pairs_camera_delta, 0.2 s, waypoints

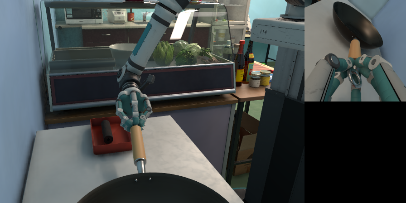R -50 66 764, 14 62 -77, -96 26 3, 13, tips 0 -14 146, 12 -5 146, 10 11 147, -8 13 147, -14 -5 147. Base. Camera 480, 2 -92 -38

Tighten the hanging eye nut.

position x=+0 y=+0 z=+0 rotation rx=+6.6 ry=+29.9 rz=-37.8 grip=-13 thumb thumb_x=+0 thumb_y=+9 thumb_z=-5 index index_x=-12 index_y=+5 index_z=-7 middle middle_x=-14 middle_y=-10 middle_z=-9 ring ring_x=+6 ring_y=-15 ring_z=-9 little little_x=+15 little_y=+5 little_z=-8 | base forward=+0 left=+0 turn_left=+0.0
